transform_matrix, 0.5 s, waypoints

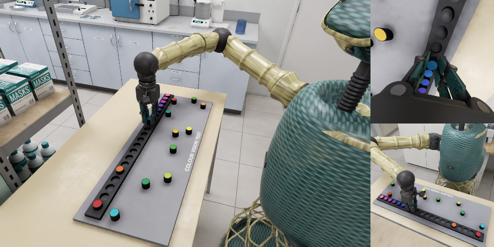R 674 -63 921, 0 -1 -100, 100 7 0, 23. Camera 315 646 1486, 22 -77 -60, -95 -31 4
matrix: -0.070 0.998 -0.003 0.674 0.998 0.070 -0.008 -0.063 -0.008 -0.003 -1.000 0.921; gripper: 0.023

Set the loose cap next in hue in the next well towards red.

matrix: -0.070 0.998 -0.003 0.674 0.998 0.070 -0.008 -0.063 -0.008 -0.003 -1.000 0.903; gripper: 0.000
